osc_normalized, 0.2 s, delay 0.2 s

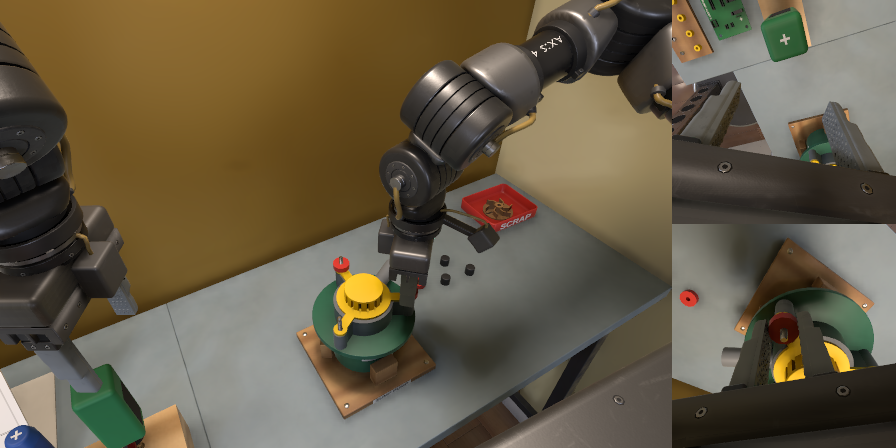R 410 -14 957, 0 0 -100, -77 63 0, 24. L 385 346 1093, 0 0 -100, 90 -43 0, 74. Camera 70 231 1432, 71 -29 -65, -41 -91 -4

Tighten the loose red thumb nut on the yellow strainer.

[-0.002, -0.003, 0.001, 0.000, 0.000, 0.692, 0.28, 0.000, 0.000, 0.000, 0.000, 0.000, 0.000, -0.35]
